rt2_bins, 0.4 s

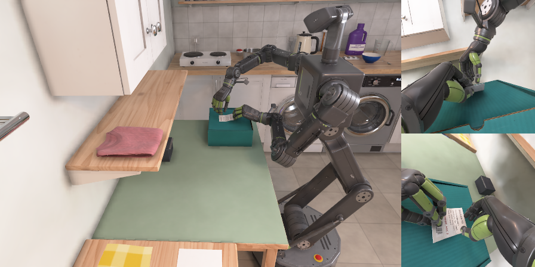R 455 -231 957, 2 3 -100, 62 78 4, 21, tips 15 29 124, 21 65 125, 4 65 125, -13 66 122, -28 67 109. L 381 -212 948, 72 -49 -49, -61 -11 -78, 0, tips 15 -40 124, 21 -51 126, 5 -53 124, -12 -51 121, -28 -49 109. Base. Camera 498 1143 1625, 5 -86 -51, -100 -5 -3

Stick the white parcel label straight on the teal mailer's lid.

0 125 141 118 128 128 128 198 128 128 128 128 128 128 128 128 128 128 128 128 128 128 128 128 128 128 128 128 128 255 128 128 128 128 128 128 128 128 128 128 128 128 128 128 128 128 128 128
